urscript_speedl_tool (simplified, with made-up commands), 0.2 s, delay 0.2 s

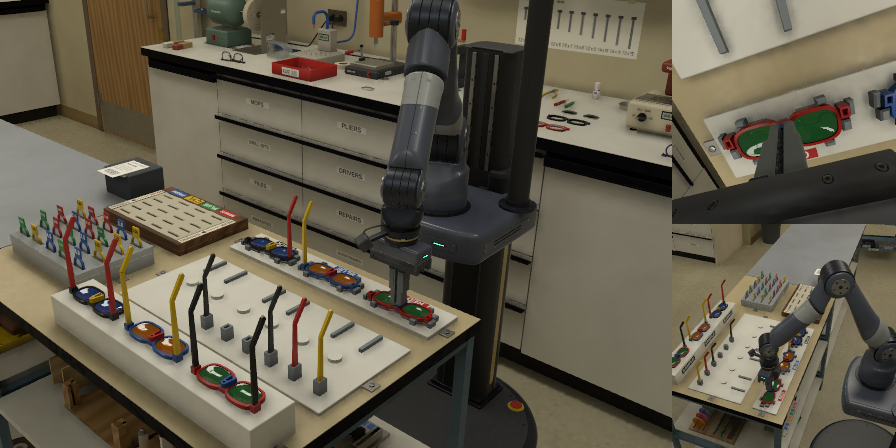R 125 695 1213, 0 100 0, -73 0 68, 4. Base. Camera 730, 0 41 91, 100 -1 0

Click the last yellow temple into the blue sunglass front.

speedl(in_tool([0.205, -0.051, -0.048, 0.00, 0.17, 0.00]), a=5)
rq_move(195)
set_base([0.000, 0.000, 0.00])
